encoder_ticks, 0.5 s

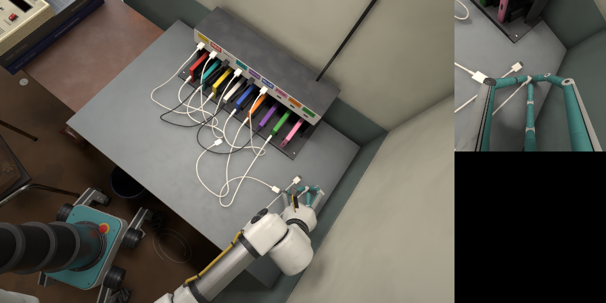R joints -16 28 37 97 42 -53 62, 424 -710 17, 68 -22 -69, -13 -97 18, 14, tips 0 -14 200, 11 6 199, -11 6 200. Torso joints 465. Base. Camera 180 -464 841, 32 3 -95, 33 -94 8
1861,2363,2470,3151,2521,1447,2756,14,0,-14,200,11,6,199,-11,6,200,465,0,0,2048

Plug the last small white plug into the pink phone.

1864,2358,2460,3156,2495,1448,2761,16,0,-15,200,11,6,199,-12,6,200,465,0,0,2048
